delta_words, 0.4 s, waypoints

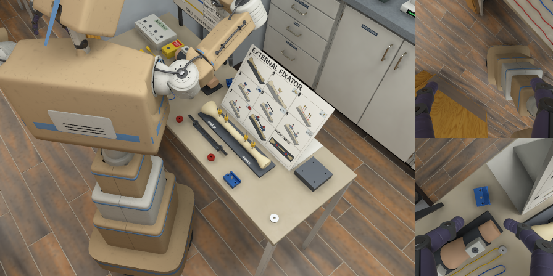R 95 1040 1142, 10 99 3, -2 4 -100, 55, tips 0 -36 146, 0 36 146. L -578 889 1105, 0 100 0, 99 0 -17, 126, tips 0 75 146, 0 -74 147. Base. Camera 1215, 0 82 57, 100 0 0

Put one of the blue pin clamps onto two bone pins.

R right 13 down 120 away 11 tipnear 2 ccw 13 tipright 2 open 1t500500500i500500500 L right 0 tipaway 0
